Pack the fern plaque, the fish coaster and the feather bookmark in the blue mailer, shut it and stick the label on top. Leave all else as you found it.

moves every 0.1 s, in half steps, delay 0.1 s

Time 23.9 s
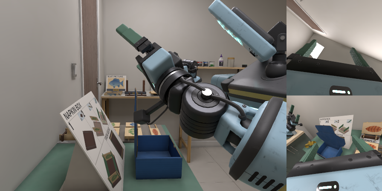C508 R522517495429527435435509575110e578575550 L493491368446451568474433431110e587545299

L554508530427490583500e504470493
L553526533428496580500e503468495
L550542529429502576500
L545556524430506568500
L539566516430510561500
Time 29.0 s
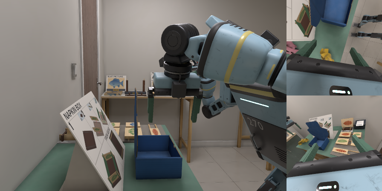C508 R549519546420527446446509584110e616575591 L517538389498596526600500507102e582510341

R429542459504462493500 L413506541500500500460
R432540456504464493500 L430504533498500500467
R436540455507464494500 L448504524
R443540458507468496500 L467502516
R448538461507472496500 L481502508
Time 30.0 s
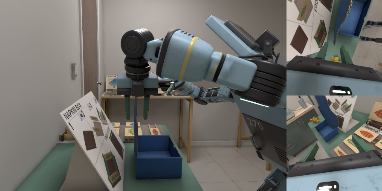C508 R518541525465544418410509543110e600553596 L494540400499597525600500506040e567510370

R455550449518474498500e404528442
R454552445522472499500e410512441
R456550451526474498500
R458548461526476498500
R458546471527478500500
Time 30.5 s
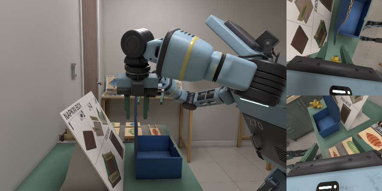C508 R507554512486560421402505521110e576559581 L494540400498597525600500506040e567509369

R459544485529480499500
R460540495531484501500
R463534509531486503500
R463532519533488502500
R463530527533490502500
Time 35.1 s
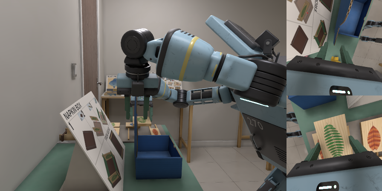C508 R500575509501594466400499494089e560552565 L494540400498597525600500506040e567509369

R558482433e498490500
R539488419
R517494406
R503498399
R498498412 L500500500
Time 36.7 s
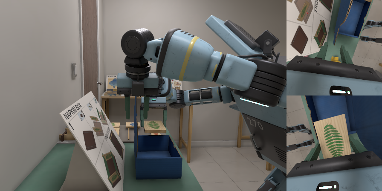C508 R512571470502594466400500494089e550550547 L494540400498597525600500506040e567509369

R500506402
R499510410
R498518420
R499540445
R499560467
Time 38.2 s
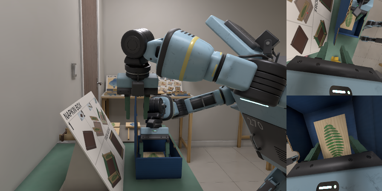C508 R512597440502594466400500495094e548560525 L494540400498597525600500506040e567509369

hold
hold
hold
R500460502
R500418508
R500402525
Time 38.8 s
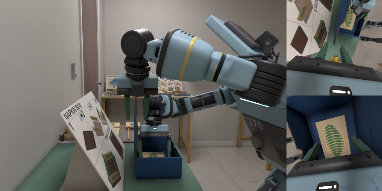C508 R512591440502594466400500495101e547559525 L494540400498597525600500506040e567509369

R500414543500500500500
R500430560500506500500
R500450570500514500500
R502472580500524500500
R504486587500534500508
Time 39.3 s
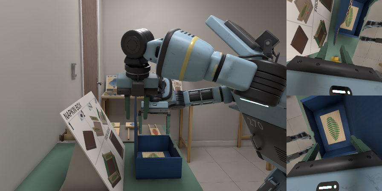C508 R512572455499594466400500502101e546549534 L494540400498597526600500506040e567509369

R505496591500536500500
R504498589500536500500
R504500587500536500500
R502500586500538500500
R497500585502536500500
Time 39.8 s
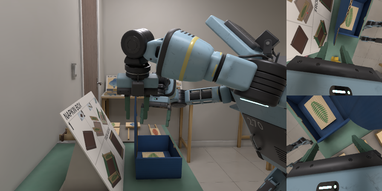C508 R513571479487594468407500536109e554551556 L494540400498597526600500506040e567509369

R491500584502536500500
R482502582500536498500
R474502582500536498500
R468502581500536500500
R463502578500538500500
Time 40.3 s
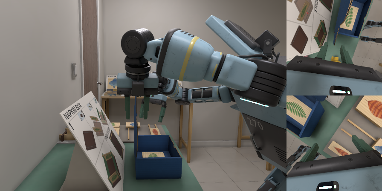C508 R508571502478594474425500566109e564550571 L494540400498597525600500506040e567509369

R463502578500538500500
R463502578500536500500
R463502578500536502500
R463502578500536502500
R463502578500538500500
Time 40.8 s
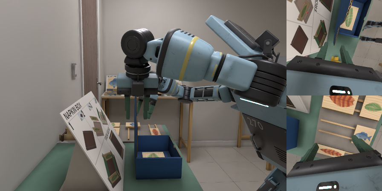C508 R498572524470594483452500588109e570548578 L494540400498597525600500506040e567509369

R463502578500538500500
R463502578500536500500
R464502576500534500500
R470502565500530500500
R478500548500524502500
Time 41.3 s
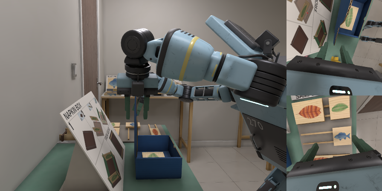C508 R488572545466594494484500599109e572547580 L494540400498597525600500506040e567509369

R486500530500514502500
R491500516500508500500
R497500507500504500500
hold
R500500500
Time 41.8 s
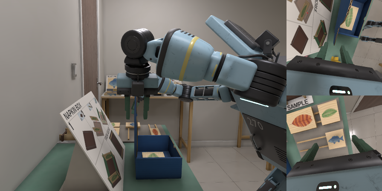C508 R485572551465594498494500600109e571546580 L494540400498597525600500506040e567509369

hold
R500506500
R500542502
R502578501
R502582501
R500566502
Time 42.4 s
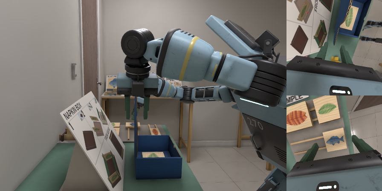C508 R486583552466594498494500600109e573549581 L494540400498597525600500506040e567509369

R500548500
R500534500
R500520500
R500510500
R500504498
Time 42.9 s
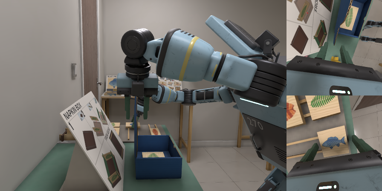C508 R486594552465594498494500600109e575553582 L494540400498597525600500506040e567509369

hold
R500500500500500500460
R500500500500500500460
R500500500500500500460
R500500500500500500460
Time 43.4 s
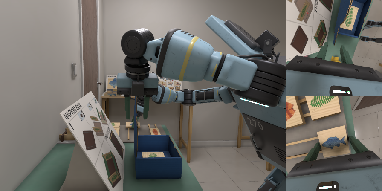C508 R486594552465594498494500600086e575554582 L494540400498597525600500506040e567509369

R500500500500500500490
R500500500500500500490
R500500500500500500490
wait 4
R500474500
R502446500
R505434495
R511440485
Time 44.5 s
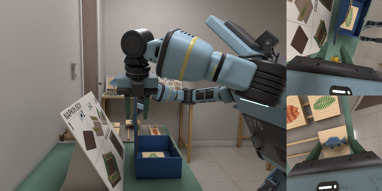C508 R486588552465594498494500600084e575552582 L494540400498597525600500506040e567509369

R524452455
R542468426
R550480414
R550486414
R549488412
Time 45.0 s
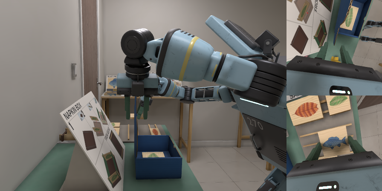C508 R494577538465594498494500600084e573550581 L494540400498597525600500506040e567509369

R549488412502500500500
R549488412
R550488414e468498467
R545490411e466478469
R539490411e461464464
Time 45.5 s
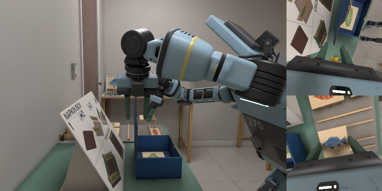C508 R508573514465594498494500600084e566551574 L494540400498597525600500506040e567509369

R527492405e457464455
R515494404e454466443
R503494401e451462429
R500498402e456474426
R499498418e466486432
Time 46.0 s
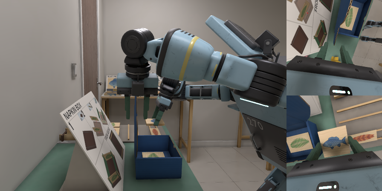C508 R514571488465594498494500600084e554541560 L494540400498597525600500506040e567510369

R498498439e478484450
R499500461e487482470
R499498478498502500500e492482485
hold
hold
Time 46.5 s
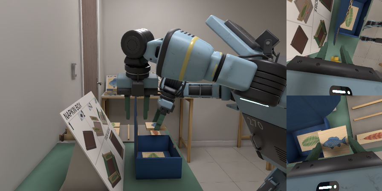C508 R514571473465594498494500600084e548536548 L494540400498597525600500506040e567510369

hold
hold
R498504455
R493506409
R493508389
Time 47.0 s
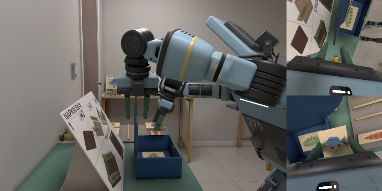C508 R513571469465594498495500600084e547536544 L494540400498597525600500506040e567510369

R494510395
R496520411
R498534429
R498558455
R497574478
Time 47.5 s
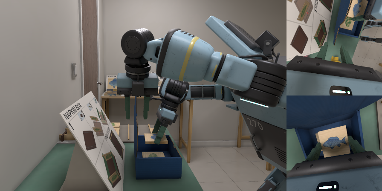C508 R512576443465594499495500600084e543537520 L494540400498597525600500506040e567510370

R498566492
R500548498
R500532500
R500524500
R500514500
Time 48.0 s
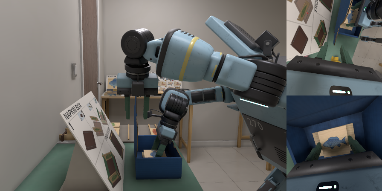C508 R512591440465594498495500600084e544545518 L494540400498597525600500506040e567510369

R500506500500500500512
R500502500
hold
hold
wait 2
R499464506
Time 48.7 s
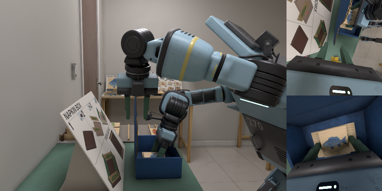C508 R512593440465594498494500600096e544546518 L494540400498597525600500506040e567510369

R500426516
R499414531500498500500
R500426543500496498500
R500444551500490498500
R502464551502484500500e504476554
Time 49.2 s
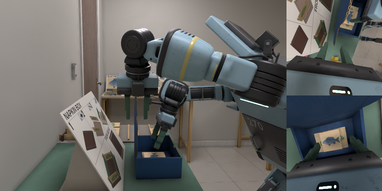C508 R512577447465594497493500600096e543539523 L494540400498597526600500506040e567510369

R502482543502482500500
R500490537500480500500
R502496534500480500500
R502498534502480500478
R502500543501474498500
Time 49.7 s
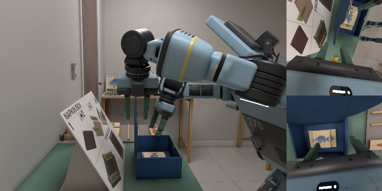C508 R512572458466594492476500597096e545536537 L494540400498597525600500506040e567510369

R504502551501466498500
R505502556500464500500
R504502554500464500500
R504504554501464498500
R504502554501464498500
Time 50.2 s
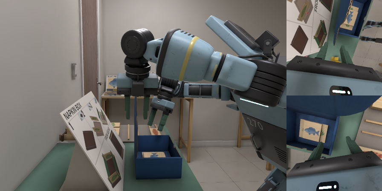C508 R513572472471594483448499586074e551538553 L494540400498597525600500506040e567509369

R504502554502464500500
R506504554502464500500
R506504554500464500500
R505502556500464498500
R505502556501462498500
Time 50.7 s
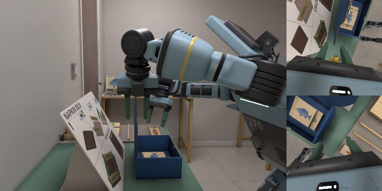C508 R514573486478594475423499563074e559539568 L494540400498597525600500506040e567509369

R504502554502462500500e531494538
R506502554502464500500
R507502556502464500500
R507504558501464498500
R505502556501464498500
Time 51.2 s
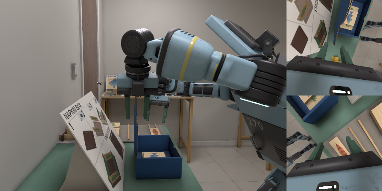C508 R516573502489595471406499533074e568539578 L494540400498597525600500506040e567509369

R505502556502464500500
R506502554502464500500
R507502546500470500500
R504502534500478500500
R501502522502486500500
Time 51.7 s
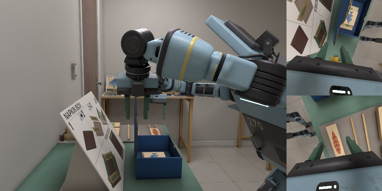C508 R517574516499595469400500501074e574539583 L494540400498597525600500506040e567509369

R501500512501492498500
hold
R500500500500500500500
hold
hold
R500542498
